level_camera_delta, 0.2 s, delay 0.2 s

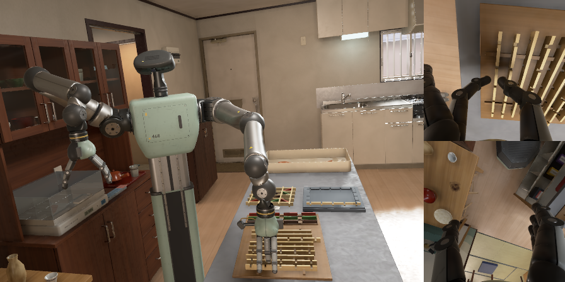R -474 331 1135, 0 100 0, 97 0 23, 126, tips 0 -75 145, 23 74 147, 0 74 147, -23 74 147. L 124 624 1031, -1 100 -3, 21 3 98, 11, tips 0 15 145, 23 -103 129, 0 -14 147, -23 -102 129. Base. Camera 687, -2 20 98, 99 11 0

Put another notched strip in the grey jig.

R500500500500500500500 L501501500500500500499t500500500i500501501m500500500r500500500 B500500500
